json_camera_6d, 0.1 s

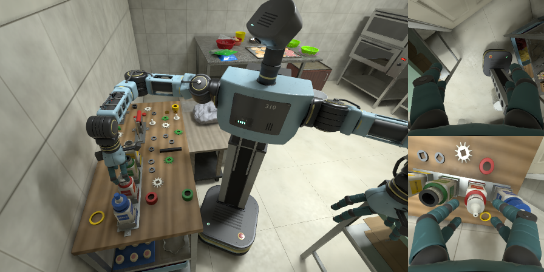R -311 138 701, -5 75 66, 36 63 -69, 56, tips 19 -36 131, 19 36 131, -19 36 131, -19 -36 131. L 434 230 506, -4 75 67, -94 -25 22, 112, tips 19 66 131, 19 -66 131, -19 -66 131, -19 66 131. Base. Camera 1628, 5 -75 -66
{"right": {"position": [-0.311, 0.138, 0.701], "rotation": [0.930, -0.210, 0.301, 0.364, 0.630, -0.686], "gripper": 0.056, "thumb": [0.019, -0.036, 0.131], "index": [0.019, 0.036, 0.131], "middle": [-0.019, 0.036, 0.131], "ring": [-0.019, -0.036, 0.131]}, "left": {"position": [0.434, 0.230, 0.506], "rotation": [-0.328, 0.618, -0.714, -0.944, -0.250, 0.217], "gripper": 0.112, "thumb": [0.019, 0.066, 0.131], "index": [0.019, -0.066, 0.131], "middle": [-0.019, -0.066, 0.131], "ring": [-0.019, 0.066, 0.131]}, "base": [0.000, 0.000, 0.000]}

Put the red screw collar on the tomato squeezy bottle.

{"right": {"position": [-0.293, 0.107, 0.677], "rotation": [0.883, -0.281, 0.376, 0.467, 0.603, -0.647], "gripper": 0.056, "thumb": [0.018, -0.037, 0.131], "index": [0.019, 0.036, 0.131], "middle": [-0.019, 0.036, 0.131], "ring": [-0.019, -0.036, 0.131]}, "left": {"position": [0.434, 0.230, 0.506], "rotation": [-0.328, 0.618, -0.714, -0.944, -0.251, 0.217], "gripper": 0.112, "thumb": [0.019, 0.066, 0.131], "index": [0.019, -0.066, 0.131], "middle": [-0.019, -0.066, 0.131], "ring": [-0.019, 0.066, 0.131]}, "base": [0.000, 0.000, 0.001]}
